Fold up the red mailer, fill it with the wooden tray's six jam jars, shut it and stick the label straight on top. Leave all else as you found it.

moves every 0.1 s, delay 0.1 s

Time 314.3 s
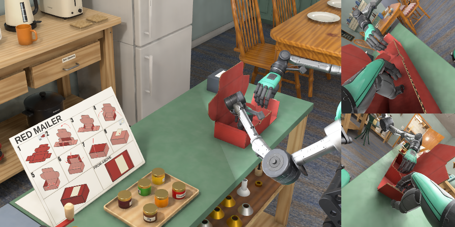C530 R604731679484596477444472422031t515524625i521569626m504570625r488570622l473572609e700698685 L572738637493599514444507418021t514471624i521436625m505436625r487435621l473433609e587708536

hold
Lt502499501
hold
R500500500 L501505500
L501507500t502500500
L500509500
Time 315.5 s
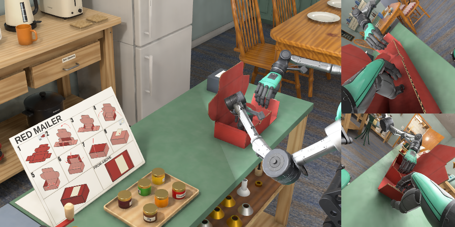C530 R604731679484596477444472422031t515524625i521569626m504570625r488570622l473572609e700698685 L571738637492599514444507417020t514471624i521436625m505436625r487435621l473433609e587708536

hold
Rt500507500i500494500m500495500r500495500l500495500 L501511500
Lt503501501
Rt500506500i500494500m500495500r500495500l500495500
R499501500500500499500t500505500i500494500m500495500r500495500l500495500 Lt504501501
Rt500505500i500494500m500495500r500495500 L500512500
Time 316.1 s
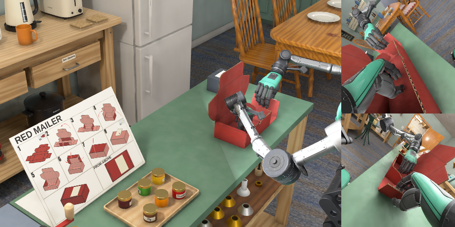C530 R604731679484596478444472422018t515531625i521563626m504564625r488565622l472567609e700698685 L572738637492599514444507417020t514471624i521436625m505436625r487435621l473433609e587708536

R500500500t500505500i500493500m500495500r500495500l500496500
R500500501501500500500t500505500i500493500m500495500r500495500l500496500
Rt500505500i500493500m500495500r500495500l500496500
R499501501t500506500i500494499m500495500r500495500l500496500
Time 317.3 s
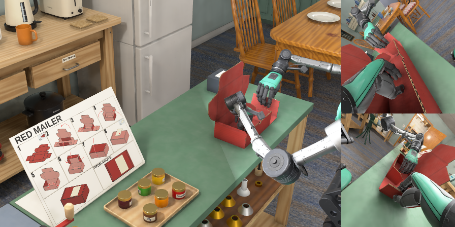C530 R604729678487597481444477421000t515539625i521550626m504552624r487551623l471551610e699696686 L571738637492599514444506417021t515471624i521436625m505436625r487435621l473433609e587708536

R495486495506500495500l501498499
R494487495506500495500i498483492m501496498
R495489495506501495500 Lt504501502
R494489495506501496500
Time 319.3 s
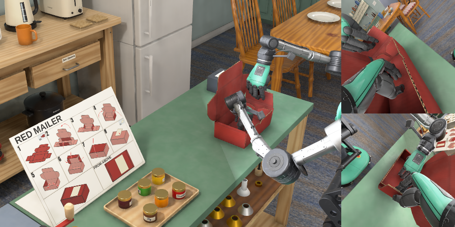C530 R593712662518595525445531422000t516539625i523551626m505552624r487550622l472550609e672685684 L571737637492599514444507417020t515471624i521436625m505436625r487435621l473433609e587708536

L501512499
Lt503503502
hold
hold
R498499500
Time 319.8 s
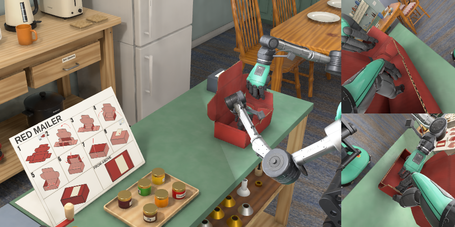C530 R593712663518595526445531423000t516539625i523551626m505552624r487550622l472550609e672685684 L571737637492599514444507417020t515471624i521436625m505436625r487435621l473433609e587708536

R497500500m500498499
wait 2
Lt504504501
hold
R500501503498500501500t501518493i498490496m500499499r501495498
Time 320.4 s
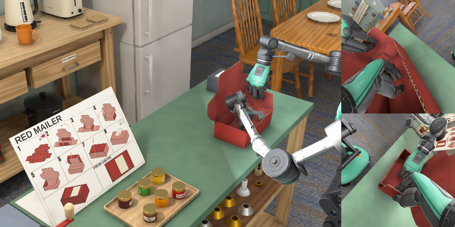C530 R593713662518595526445531423000t516539625i523551626m505552624r487550622l472550609e672685684 L572737637492599514444507417020t515471624i521436625m505436625r487435621l473433609e587708536

R503501506496500502500t500499500i500499500m500499500r500499500l500500501
R505500509496501503500i500501500m500501500r500501500l500501500
R506499510495501504500t500499500i500502500m500502500r500502499l499502500
R507501510494500504500t500499500i501505501m500503500r500503500l499504500 Lt504505501
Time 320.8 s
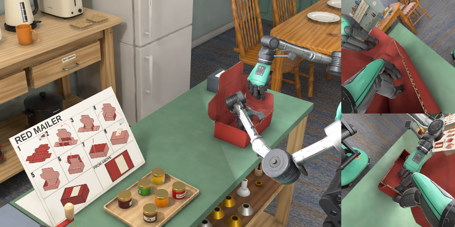C530 R594713665515597521444526421001t516536625i523551626m505553624r487551623l472550610e676686686 L572738637492599514444507418020t515471624i521436625m505436625r487435621l473433609e587708536

R507501510494501504500t500499499i500505500m500504500r500503500l500504500 L500511499
R506498510493501505500t500493499i500514499m500509501r500511500l500510500 L500512499
R506496510491502506500t500487499i499518499m500513501r501514499l500514500 Lt505505502
R506494511490503507500t500485499i499518499m500513500r501517500l500517500
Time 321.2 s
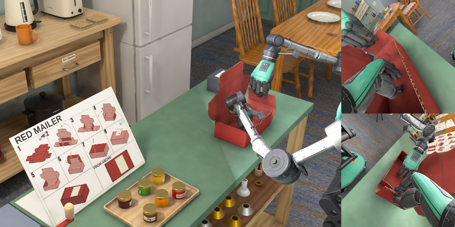C530 R597712668507599511442513420013t516531625i522558627m505560625r487559622l472558610e684688687 L572738637492599514444507418020t515471624i521436625m505436625r487435621l473433609e587708536

R506492511490503508500t499485500i499518500m500514501r501516500l500518500
R506492511489503509500m500512500r500513500l501514500e522501504
R507494512488503509500l501509499
R509498515488504509500
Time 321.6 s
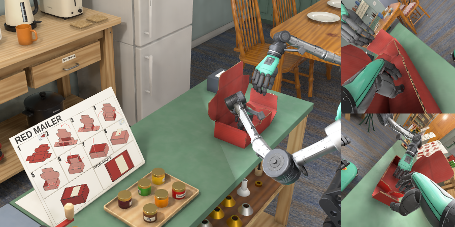C530 R600709672495600495438493422048t515515624i521579626m504577625r488578622l472579610e693689689 L572738637492599514444507418020t515471624i521436625m505436625r487435621l473433609e587708536

R511504517488504510500
R512508519488504511500
R513510521487504511500
R513513522487505511500 Lt505506501
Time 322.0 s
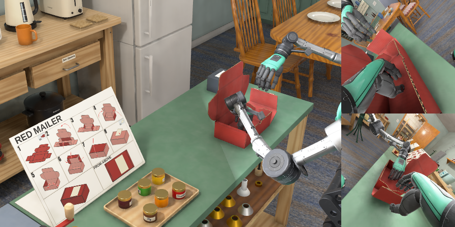C530 R604710678479595478437470429050t515514624i521580626m504579625r487580622l473582609e705693688 L572738637492599514444507418020t515471625i521436625m505436625r487435621l473433609e587708536

R512517520488506511500
R510522516488507512500
R508527512489507512500 L500512499
R505531507490507512500
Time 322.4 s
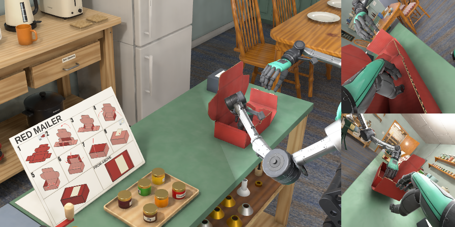C530 R609717686461585464438447442050t515514624i521580626m504579625r487580622l473582609e715699683 L572738637492599514444507418020t515471624i521436625m505436625r487435621l473433609e587708536

R501533502490507511500
R496531497491506510500e503522482
R492525491492505509500
R492517490495503507500 Lt506505502
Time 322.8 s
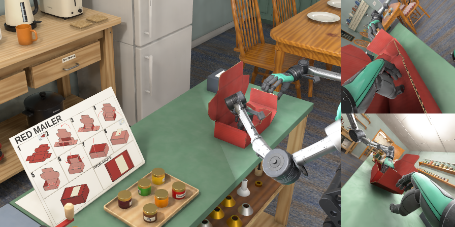C530 R608729686444571458443430457050t515514624i521580626m504579625r487580622l473582609e717709675 L572738637492599514444507418021t515471624i521436625m505436625r487435621l473433609e587708536

hold
R498502499
hold
hold
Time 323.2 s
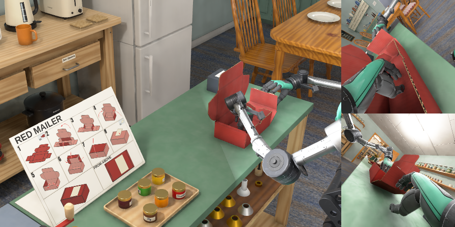C530 R607731683440567456446426460050t515514624i521580626m504579625r487580622l473582609e716711673 L572738637492599514444507418020t515471625i521436625m505436625r487435621l473433609e587708536

L499501500500500499500t501496500i500504500m499505500r500505500l500505500
L499500498t500495500
R499500501 L495501492498500500500t500494499i500504500m500505500r500505500l500505500
L492501486496499502500i500504500m500503500r500503500l500503500
L493502489t500498499i500501500m500501500
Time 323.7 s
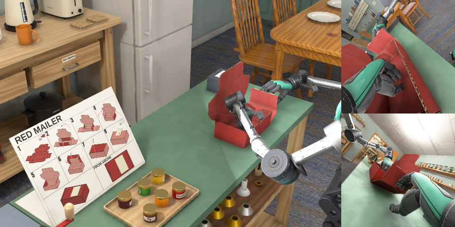C530 R606732683440567456446426460050t515514624i521580626m504579625r487580622l473582609e716711674 L570738635491599511444504417009t515465624i521440625m504441625r487440622l473438609e586707534

L497503495499500501500t500493498i500503499m500502499
L500505499t501486495i500506497m500504498
L500507500t501485495i500508497
hold
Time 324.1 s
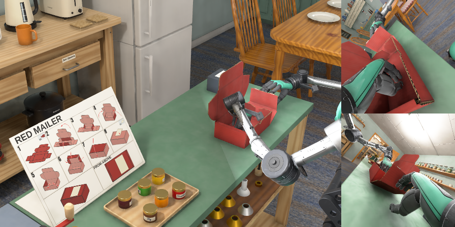C530 R606732683440567456446426460050t515514624i521580626m504579625r487580622l473582609e716711673 L569738633490599510444502417000t516455621i521443624m504444624r487442622l473439609e586707534

Lt501497499i500503500
Lt500506502i500499501m500498501
Lt500508503i500498501
Lt500506502
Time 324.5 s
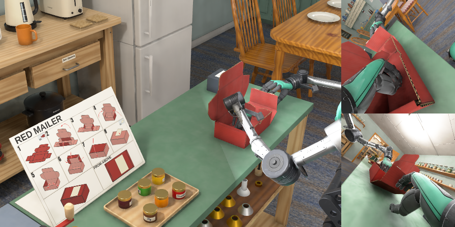C530 R606732683440567456446426460050t515514624i521580626m504579625r487580622l473582609e716711673 L569738633490599510444503417000t515459623i521444624m504444624r487442622l473439609e586707534

L499508498t500498499i500501500m500501500
L499509498t501494498i500502500
L499510498i500503500
L498511498t501495499
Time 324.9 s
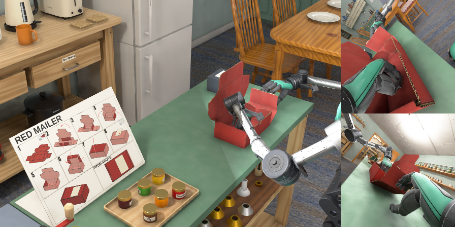C530 R607731683440567456446426460050t515514624i521580626m504579625r487580622l473582609e716711673 L569738633490599511444503417000t516456621i521445623m504445624r487442622l473439609e587707533

L498511498t500497499m500501500
Lt499508503i500498502m500498501
Li500497502
Li500496503
Lt500507502i501495503
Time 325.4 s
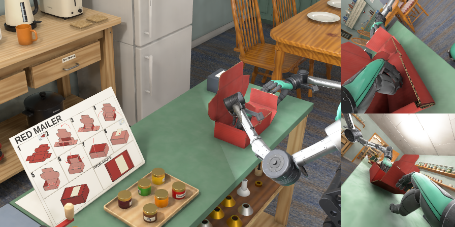C530 R607731683440567456446426460050t515514624i521580626m504579625r487580622l473582609e716711673 L570738633490599511444503417000t515459623i520446624m504443625r487442622l473439609e587707534

Lt500508502i501494502m500499500
R498501499499499500500 Li501493502
R494501494499497500500 Lt500507501i501492502
R490501488499495501500
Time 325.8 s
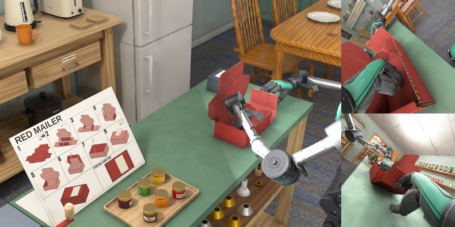C530 R606731682441567455447425460050t515514624i521580626m504579625r487580622l473582609e715711673 L569738633490599511444503417002t515461624i521446625m504442625r487442622l473439609e587707534

R488501484499494502500 Lt500508502i501492502
R487501483498493502500 Lt501507502i501491502
R486501481496489503500 Li501490503
R486499481495487504500i501498500m500500501 Lt501508502
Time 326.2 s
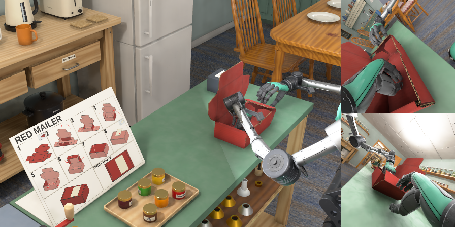C530 R601730674444561443457420457052t515514624i521580626m504580624r487580622l473582609e708714672 L569738633490599510444503417003t515462623i521445624m504442625r487442622l473439609e586707534

R487496482495487504500 Li501490503
R489489487496490503500 Lt501509503
R491487490497494503500 Li501489503
R492487492497498502500 L499511498t501510503
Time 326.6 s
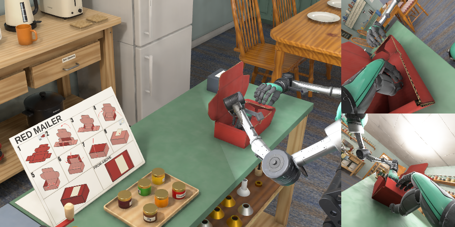C530 R598726668449555434466416457050t515514624i521579626m504579625r487580622l473582609e698714672 L569738633490599510444503417003t515461624i521444625m504442625r487442622l473439609e586707534

R493489493498500501500 Li500489503
R493491493
R495495495t501501500 Lt501512502
Rt501502500
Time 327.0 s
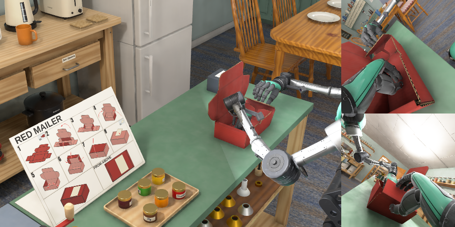C530 R596722665448553433467415458052t514512624i521579626m504579625r487580622l473582609e698715671 L569738633490599510444503417003t515461624i521444625m504442625r487442622l473439609e586707533

Rt501503500 Lt501513502i501488503
hold
R498500500t501501500i500497500m500497500r500497500l500496500e501497503 Lt501512503
R495500497504500497500t501506500m500498500r500493500l500494500
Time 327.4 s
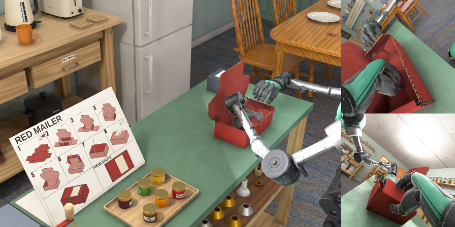C530 R596722665448553433467415458051t515513625i521578626m504579625r487580622l473581609e698715671 L569738633490599510444503417006t515464624i521444625m504442625r487442622l473439609e586707533

R493500493507500494500t501508499i499496499 Li501487503
R492501491509500492500t500509499i499496499m500498499r500495500l500496500 Li501488503
R491502491510500492500t500508499m500497499r500496500l500497500
R491502492512500491500i500497500l500497500 Lt501511502
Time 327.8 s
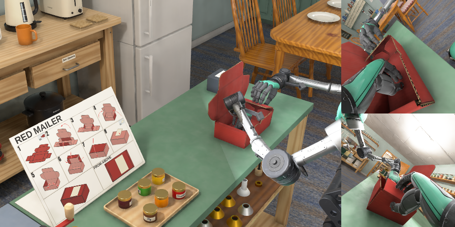C530 R593723662455568442458427446039t515520624i520574625m504576625r488572622l473574609e698712674 L569738633489599510444503417007t515464625i521442626m504442625r487442622l473439609e586707534

R492503492513500490500t500505500m500498500r500498500l500497500
R493503492513500489500i500497500m500497500r500498500
R493504493513500489500t500503500i500496500r500498500l500498500
R492505494514500489500t500503500m500497500r500497500l500497500
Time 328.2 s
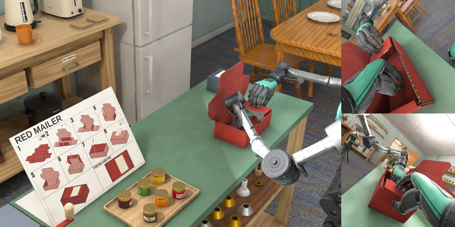C530 R591724659466583456449444435034t515523624i521571625m504573625r488569622l473572609e697707679 L569738633489599510444503417007t515464625i521442626m504442625r487442622l473439609e586707534

R492505494514500490500t500504500i500497500m500497500
R491506495515500492500 Lt502510502
R490506497515500494500t500504499i501500500
R489506499515501496500t499503499i500502500m500501500 Lt502509502
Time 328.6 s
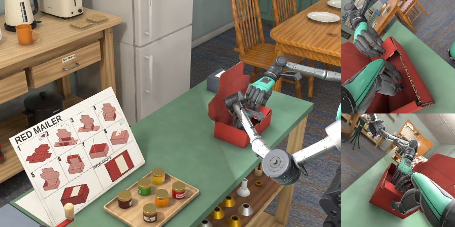C530 R589726659476594476443466425034t516521624i521569625m504570625r488567622l473569609e692702682 L569738633489599510444502417008t515465625i521442626m504442625r487442622l473439609e586707534

R489506501515501497500t498502499
R489506502514501498500t498503500
R488505503513501499500t498503500 Lt502509502
R488505504512501499500t498502500
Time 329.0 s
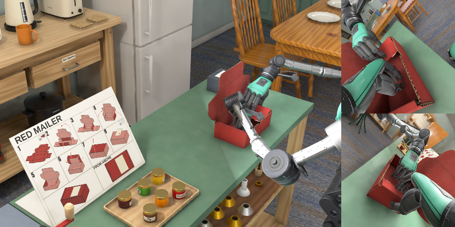C530 R585728660479598496441484421038t516518625i521571625m504571625r488567622l473569609e688699683 L569738633489599510444503417008t515465625i521442626m504442625r487442622l473439609e586707533

R489505505511501500500e492494502 Li501490502
R492504504i500500501e496495502 Lt502508501
R496502502502500500500m500501501
hold
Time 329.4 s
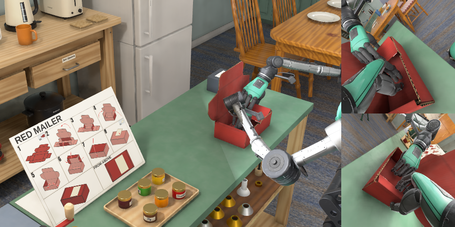C530 R583729662479598506440492420039t515518625i521572626m504572625r488567622l473569609e686697684 L569738633490599510444503417008t515465624i521442625m504442625r487442622l473439609e586707533

Lt501507502
Rt500506499i500499499m500499499
R499503501t500516497i500494498m500496499 Lt501506502
R500504502t501523495i500491498m500495499 Li501491503
R500505502499500501500t501522495i500491498m500496499
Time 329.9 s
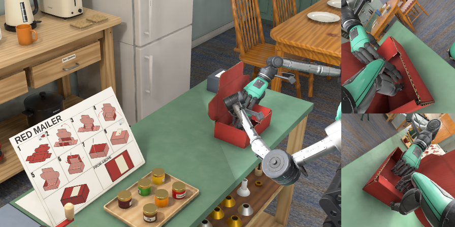C530 R583730662479598507440493420034t515521624i521570625m504570625r488567622l473569609e687697684 L569738633489599510444503417008t515465625i521441626m504442625r487442622l473439609e586707533

R499505501t502522495i500491498m500496499r500498500l500498500 Lt501506501
R499506500t502521494i500492498m500496499r500497500l500497500 Lt501505501i501491502
R498506500499499500500t502520494i500492498m500496499r500497500 Lt501504501
R498507499t502520494i500492498r500498500l499498500
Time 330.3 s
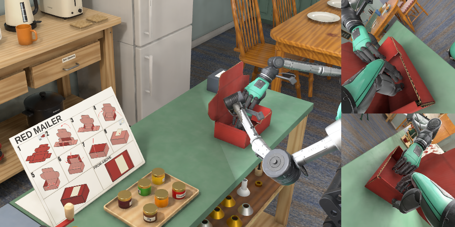C530 R584731664478597506440492420020t515529623i521564624m504565624r488565622l473567609e688697684 L569738633489599510444503417008t515466625i521443626m504442625r487442622l473439609e586707534

R499508499499499501500i500491498m500498500 Lt501503501
R499509500t502519494l500499500 Li500490502
R499510500t503520494i499490497m500497499 Lt501503501
R500510501499500500500i499489497
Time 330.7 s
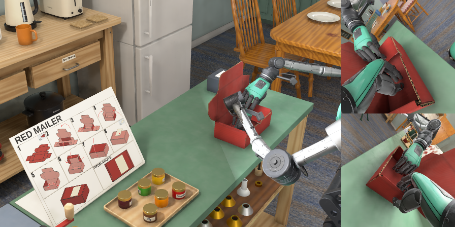C530 R585731664476597506441490420017t515532622i521564624m504564624r488564622l472565609e689698684 L569738633489599510444503417008t515465625i521442626m504442625r487442622l473439609e586707533

R500511501t503520493i499488496m500496498 Li501491502
R499511501500499500500t504520493i500487496 Lt502503501i501492502
R499510500500499500500t504522492i500484495m500492498r500497500l500497500
R499509500500500500500
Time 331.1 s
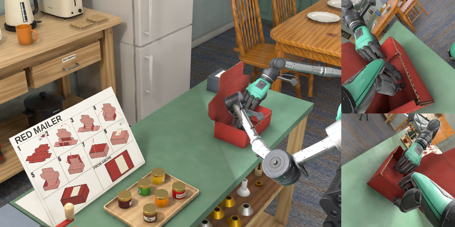C530 R585732665475597506441489420013t514535621i521563624m504563623r488563622l473565609e690698684 L569738633489599510444503417008t515464625i521441626m504442625r487442622l473439609e586707533

hold
Rt505521492r500494498 Lt502503500i501493501
R499510499500500500500
hold
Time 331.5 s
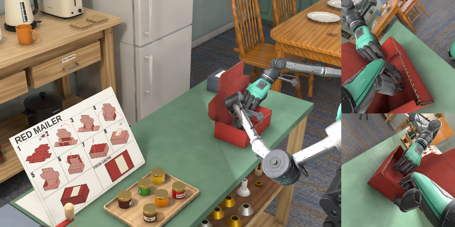C530 R585732665474596506441489420011t514535621i521562624m504562624r487561622l473562609e691698684 L569738633489599510444503417008t515465624i521441625m504442625r487442622l473439609e586707533

Li501494502
Lt502502501
Li501495502
hold
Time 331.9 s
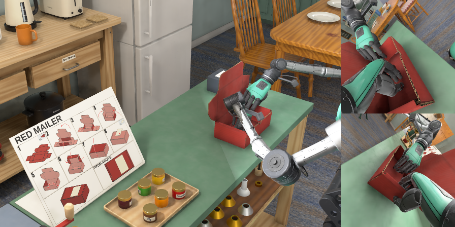C530 R585732665473596506441489420011t514536621i521561624m504562624r487561622l473562609e691698684 L569738633489599510444503417008t515465624i521441625m504442625r487442622l473439609e586707533

Lt502501501i501495502
R499510500t505520493i499486495m500493497
R499512499500499499500
R499513499500499500500 Lt501500500i501495501
